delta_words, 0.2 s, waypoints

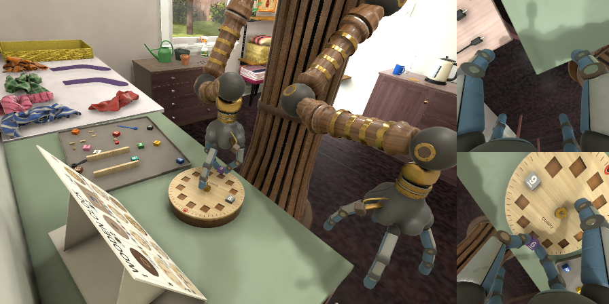R 32 521 708, 0 100 0, -87 0 50, 18, tips 0 -19 178, 116 0 177, 0 19 179, -116 0 177. L 412 497 406, 0 100 0, -87 0 50, 195, tips 0 110 179, 110 0 179, 0 -110 179, -110 0 179. Base. Camera 603, 6 54 84, 99 -10 0

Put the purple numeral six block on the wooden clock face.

R left 1 down 4 tipaway 0 close 15t500509495i500500500m500489494r500500500 L right 0 B500500500
